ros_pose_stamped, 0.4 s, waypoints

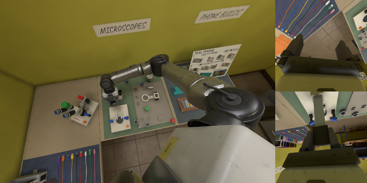R 447 -78 961, -38 31 -87, -63 -78 -1, 40. L 325 375 1142, 0 0 -100, 0 -100 0, 94. Base. Head -50 69. Camera 196 -43 1646, 23 -28 -93, -77 -64 0
right_pose: {position: {x: 0.4474, y: -0.0776, z: 0.9606}, orientation: {x: -0.912, y: 0.322, z: 0.239, w: 0.087}}
right_gripper: {position: 0.0400}
left_pose: {position: {x: 0.3247, y: 0.3750, z: 1.1424}, orientation: {x: 1.000, y: 0.000, z: 0.000, w: 0.000}}
left_gripper: {position: 0.0940}
base: {forward: 0.0000, left: 0.0000, turn_left: 0.000}
head: {pan: -0.873, tilt: 1.200}

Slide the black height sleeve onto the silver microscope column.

right_pose: {position: {x: 0.4475, y: -0.0776, z: 0.8991}, orientation: {x: -0.912, y: 0.322, z: 0.239, w: 0.087}}
right_gripper: {position: 0.0301}
head: {pan: -0.871, tilt: 1.199}
